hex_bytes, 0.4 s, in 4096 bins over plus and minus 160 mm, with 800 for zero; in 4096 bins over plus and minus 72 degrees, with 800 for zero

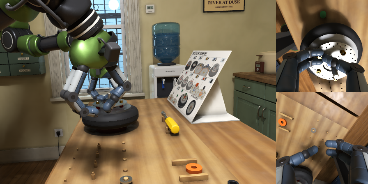R -76 115 413, 0 100 0, -81 0 -59, 16, tips 0 -17 130, 12 16 131, -12 16 131. L -130 180 814, 0 100 0, 98 0 -21, 0, tips 0 8 127, 12 -6 129, -12 -4 129. Base. Camera 284, -1 18 98, 100 4 0

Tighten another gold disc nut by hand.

800800800800800800DE78008008008008008008008008008097FE7CC803801760FFA80084C8248007BF81B8007BC816800800800
